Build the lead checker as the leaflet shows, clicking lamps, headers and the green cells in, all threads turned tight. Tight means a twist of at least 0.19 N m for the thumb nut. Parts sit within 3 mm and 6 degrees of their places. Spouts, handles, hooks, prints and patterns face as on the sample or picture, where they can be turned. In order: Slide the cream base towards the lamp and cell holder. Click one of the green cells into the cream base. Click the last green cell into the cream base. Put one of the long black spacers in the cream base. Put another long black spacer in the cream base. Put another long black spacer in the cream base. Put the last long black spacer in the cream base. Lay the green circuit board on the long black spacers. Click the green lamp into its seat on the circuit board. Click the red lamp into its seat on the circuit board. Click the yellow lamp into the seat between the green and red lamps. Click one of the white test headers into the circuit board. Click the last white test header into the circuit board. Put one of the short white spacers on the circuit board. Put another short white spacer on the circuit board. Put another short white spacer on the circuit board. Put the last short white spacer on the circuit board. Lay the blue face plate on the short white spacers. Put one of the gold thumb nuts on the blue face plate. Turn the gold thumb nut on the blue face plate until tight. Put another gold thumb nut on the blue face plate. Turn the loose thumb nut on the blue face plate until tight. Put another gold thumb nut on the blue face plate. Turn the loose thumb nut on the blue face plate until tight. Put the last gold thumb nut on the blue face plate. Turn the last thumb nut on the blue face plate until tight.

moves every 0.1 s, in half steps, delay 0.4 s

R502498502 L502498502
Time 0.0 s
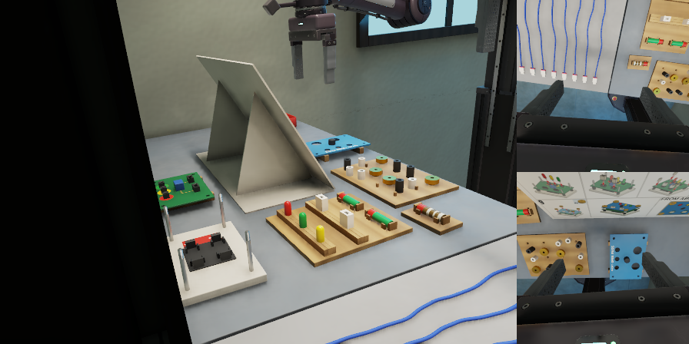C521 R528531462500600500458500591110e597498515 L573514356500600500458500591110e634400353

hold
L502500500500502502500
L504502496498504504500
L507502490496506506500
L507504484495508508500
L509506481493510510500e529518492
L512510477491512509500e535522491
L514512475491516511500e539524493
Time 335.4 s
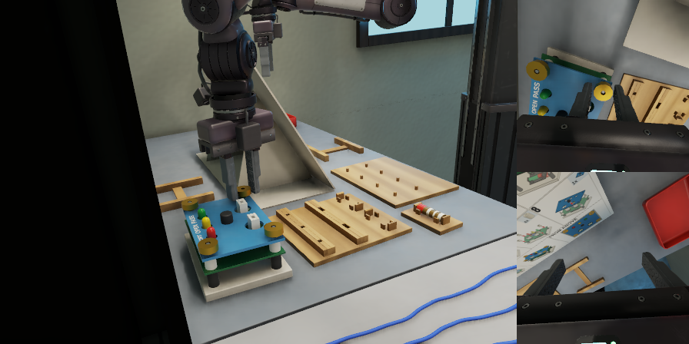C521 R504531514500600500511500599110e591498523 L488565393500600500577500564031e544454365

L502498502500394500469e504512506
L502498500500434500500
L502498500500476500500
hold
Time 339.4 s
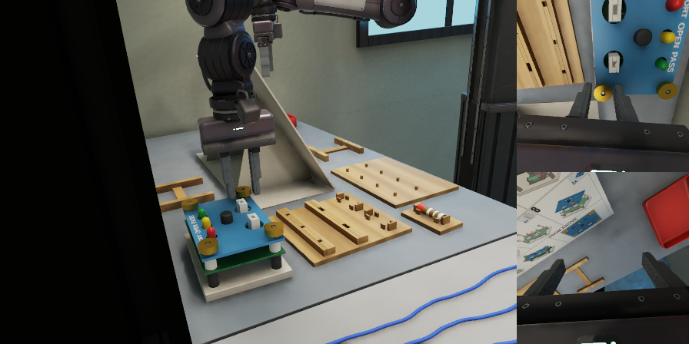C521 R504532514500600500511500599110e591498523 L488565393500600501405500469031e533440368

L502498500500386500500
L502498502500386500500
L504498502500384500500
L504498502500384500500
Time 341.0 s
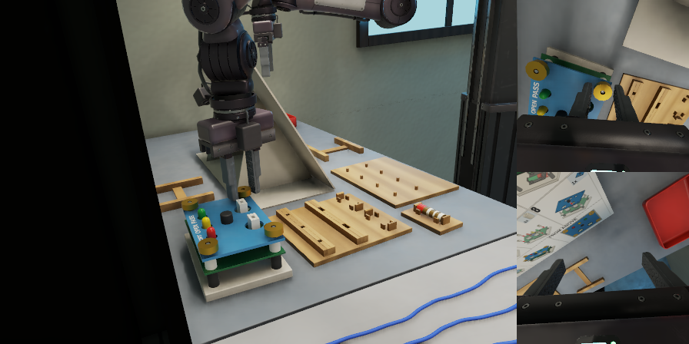C521 R504531514500600500511500599110e591498523 L488565393500600501577500564031e544454365

L502498502500394500469
L504498502500434500500
hold
L502498500
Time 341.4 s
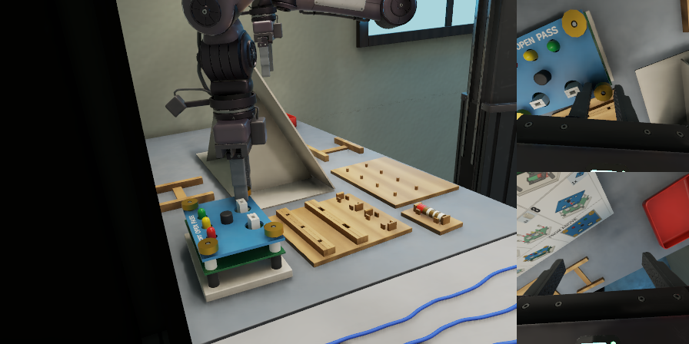C521 R504531514500600500511500599110e591498523 L488565393500600500500500600031e546457365

hold
hold
L502498500498548500500
L502498500500598500500e482484501
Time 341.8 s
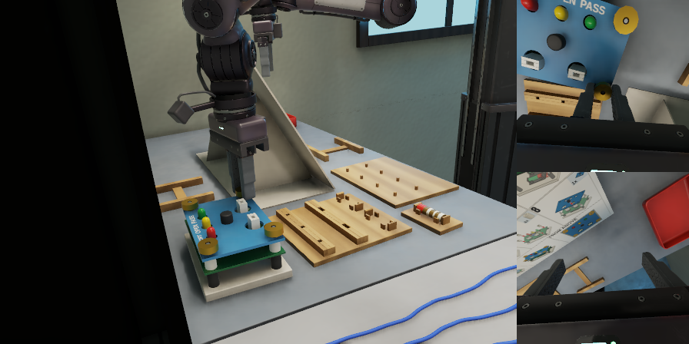C521 R504531514500600500511500599110e591498523 L488565393500600501451499587023e548460365

L502498500500614500500
L502498500500614500500
L502498500500614502500
L502498502500614502500
L502498502500616500500
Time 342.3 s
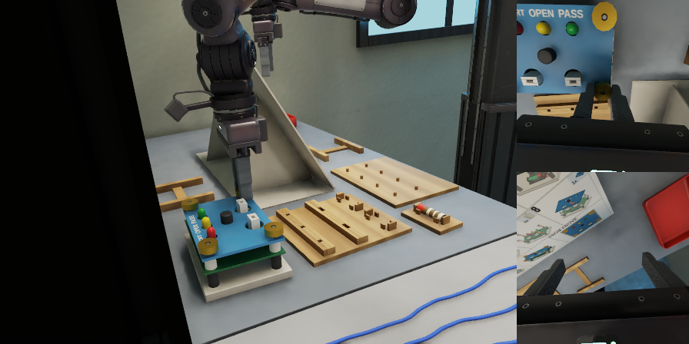C521 R505531514500600500511500599110e591498523 L488565393500600501485499599023e546458365

L502498502500616500500e482482505
L502498502500614500500
L502498502500614500500
L504498502502616500500
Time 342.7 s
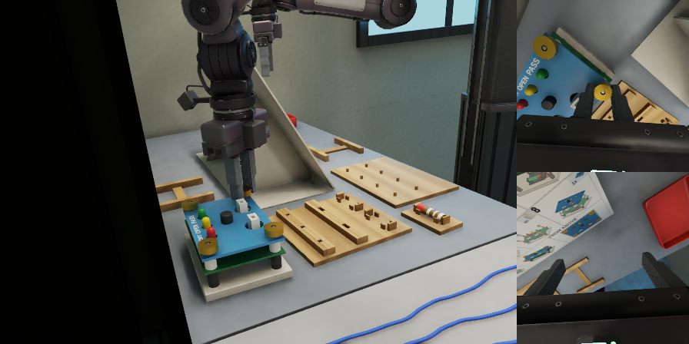C521 R504531514500600500511500599110e591498523 L488565393500600500566499575023e544455365

L504498502502616500500
L504498502500614500500
L504498502500616502500e484482505
L504496502502616502500
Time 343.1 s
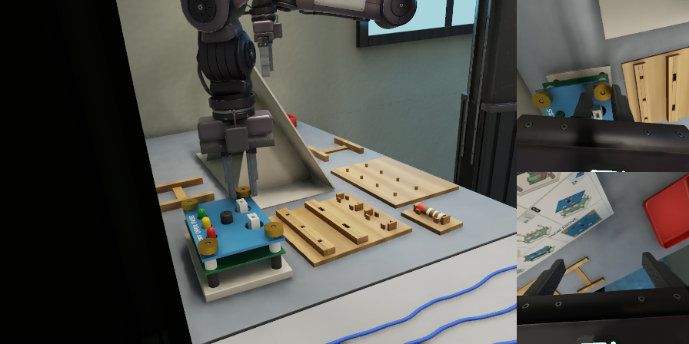C521 R504531514500600500511500599110e591498523 L488565393500600500600500497023e541451365

L504496502500614500500
L504496502500614500500
L504496502500616500500
L506496500500616500500
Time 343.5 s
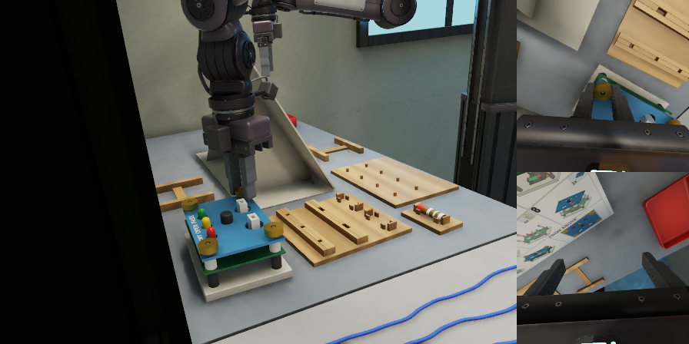C521 R504531514500600500511500599110e591498523 L488565393500600500561500421023e539448366

L506496500500616500500e483480509
L504496500500614500500
L504496500500614500510
L504496500500616500504
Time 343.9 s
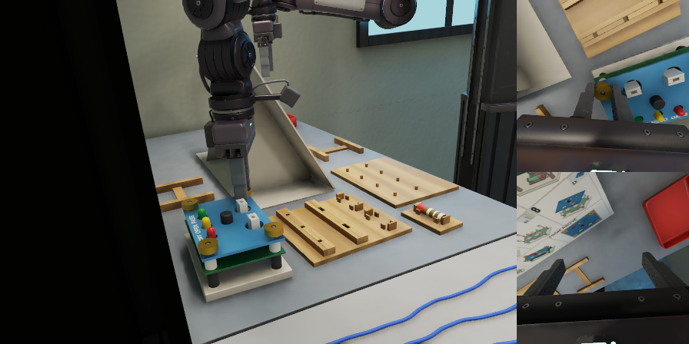C521 R504531514500600500511500599110e591498523 L488565393500600500478500402023e536445366

L504496500500608500508
L504496498500566500500
L504496498500522500500
hold
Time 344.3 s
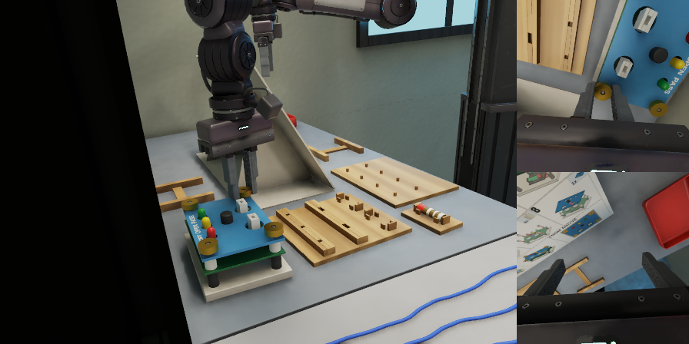C521 R504531514500600500511500599110e591498523 L488565393500600500411500454023e533441368

L502498502500492500500
L500498504500450500500
L502498502500408500500
L502498500500388500500e508516497
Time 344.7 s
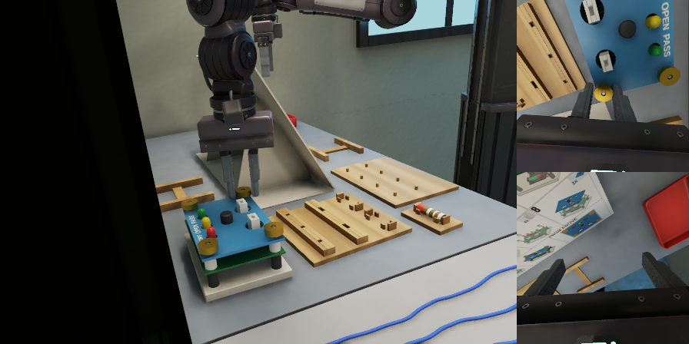C521 R505531514500600500511500599110e591498523 L488565393500600500400500504027e532438369

L502498500500386500500
L504498502500386500500
L502498502498384500500
L502498502498384500500
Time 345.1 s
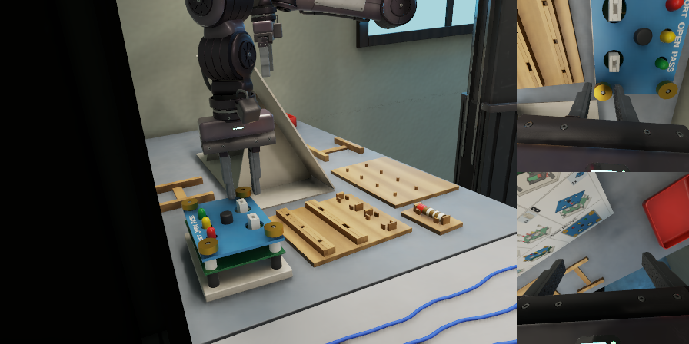C521 R504532514500600500511500599110e591498523 L488565393500600500405500469031e533440368

L502498502500386500500
L502498500500386500500
L502498500500384500500e506514500
L502498502500384500500
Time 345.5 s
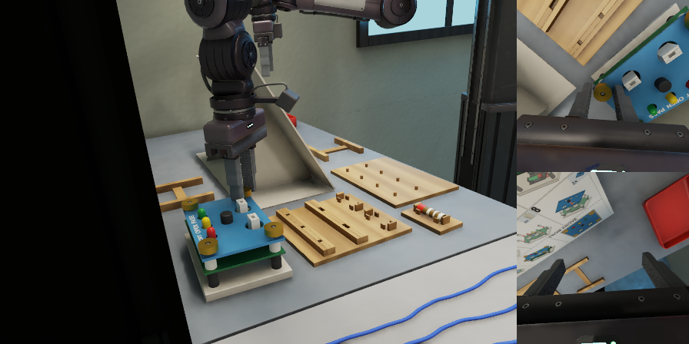C521 R504531514500600500511500599110e591498523 L488565393500600500464500407031e536444366

L502498502500386500500
L504498502498386500500
L504498502500384500500
L502498502500386500500
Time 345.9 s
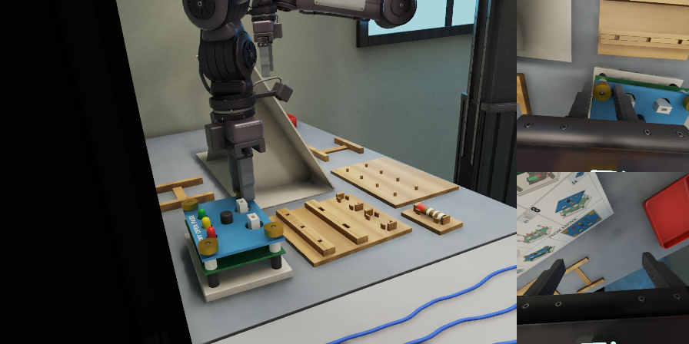C521 R504531514500600500511500599110e591498523 L488565393500600501549500413031e539447365

L502498500500386500500e502514504
L502498502500386498500
L502498502500384498500
L502498502500384500500
